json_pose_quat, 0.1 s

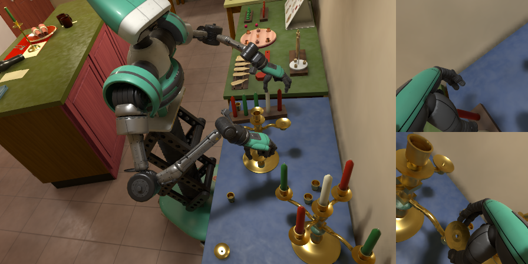R 426 -212 206, 0 -1 -100, 94 34 0, 51, tips 15 11 124, 23 77 125, 6 77 125, -10 42 57, -22 41 52. L 481 166 206, 1 0 -100, -100 0 -1, 71, tips 15 -4 125, 24 -89 126, 6 -90 126, -10 -40 66, -21 -39 60. Base. Camera 503 -862 1022, -29 65 -70, 96 20 -22
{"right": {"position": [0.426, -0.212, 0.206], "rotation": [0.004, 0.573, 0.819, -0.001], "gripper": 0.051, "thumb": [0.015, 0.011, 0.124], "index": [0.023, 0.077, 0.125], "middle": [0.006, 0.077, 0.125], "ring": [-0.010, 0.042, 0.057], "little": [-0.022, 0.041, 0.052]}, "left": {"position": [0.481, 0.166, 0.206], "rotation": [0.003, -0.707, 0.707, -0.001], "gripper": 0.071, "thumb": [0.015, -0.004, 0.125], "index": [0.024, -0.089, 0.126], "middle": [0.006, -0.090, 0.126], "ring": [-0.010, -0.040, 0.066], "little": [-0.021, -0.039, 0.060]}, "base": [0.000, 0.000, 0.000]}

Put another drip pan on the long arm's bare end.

{"right": {"position": [0.430, -0.212, 0.190], "rotation": [0.005, 0.577, 0.817, 0.005], "gripper": 0.036, "thumb": [0.015, 0.020, 0.123], "index": [0.023, 0.073, 0.125], "middle": [0.006, 0.073, 0.125], "little": [-0.021, 0.040, 0.052]}, "left": {"thumb": [0.015, -0.005, 0.125], "index": [0.024, -0.090, 0.126], "ring": [-0.010, -0.041, 0.065], "little": [-0.021, -0.039, 0.059]}}
